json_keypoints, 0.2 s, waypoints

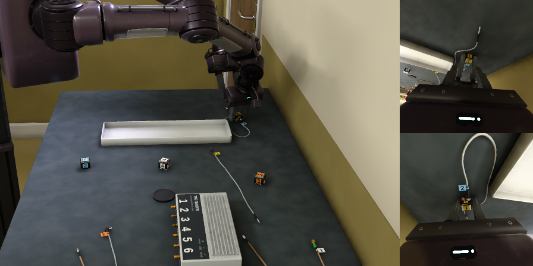R 631 -82 17, 4 39 -92, -99 10 0, 28. L 627 -43 84, -6 -54 -84, 100 -2 -6, 45. Base. Camera -206 -1400 734, 42 79 -45, 89 -46 2
{"right": {"points": [625.4, -128.3, 127.5, 654.5, -84.2, 17.1, 606.8, -79.2, 16.9]}, "left": {"points": [633.9, 21.8, 184.3, 659.5, -43.9, 82.0, 594.8, -42.8, 85.5]}, "base": [0.0, 0.0, 0.000]}

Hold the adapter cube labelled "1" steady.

{"right": {"points": [625.7, -128.6, 126.8, 658.5, -85.0, 16.4, 603.4, -79.0, 16.3]}, "left": {"points": [633.9, 21.8, 184.2, 659.6, -43.8, 81.8, 594.9, -42.8, 85.5]}, "base": [0.1, 0.0, 0.000]}
